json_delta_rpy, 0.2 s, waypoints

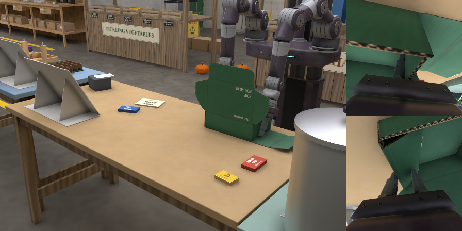R 511 -93 80, 49 16 -85, -6 99 16, 38. L 504 139 21, 42 2 -91, -3 100 1, 7. Base. Camera 1794 865 662, -67 -65 -36, -69 72 0

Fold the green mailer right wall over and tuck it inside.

{"right": {"position": {"x": -6.9, "y": 0.5, "z": -33.8}, "rotation": {"roll": -9.6, "pitch": -5.5, "yaw": -0.4}}, "left": {"position": {"x": -0.9, "y": 0.0, "z": -7.0}, "rotation": {"roll": 0.2, "pitch": 0.2, "yaw": 0.1}, "grip": 0.00}, "base": {"forward": -0.1, "left": -0.1, "turn_left": 0.0}}
